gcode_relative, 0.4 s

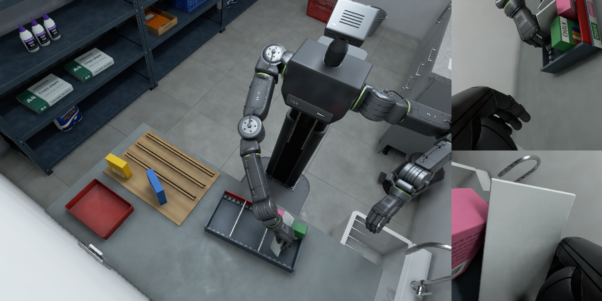R 566 157 72, 26 11 -96, -33 94 1, 0, tips 9 32 103, 18 43 105, 4 46 106, -12 45 104, -23 41 92. L 379 408 216, 33 38 -86, -78 63 -2, 65, tips 12 0 105, 18 -78 105, 3 -78 106, -10 -78 102, -23 -79 90. Base. Camera 968 83 1121, -50 -25 -83, -53 85 6

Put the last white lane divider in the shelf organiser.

T1 G91 G1 X-0.2 Y-0.2 Z-5.7
T1 M100 (thumb) -0.3 1.7 0.0
T1 M100 (index) 0.4 -1.4 -0.7
T1 M100 (ring) -0.1 2.1 1.1
T2 G91 G1 X-0.1 Y-0.3 Z0.2 A0.0 B0.0 C0.0 S64.9
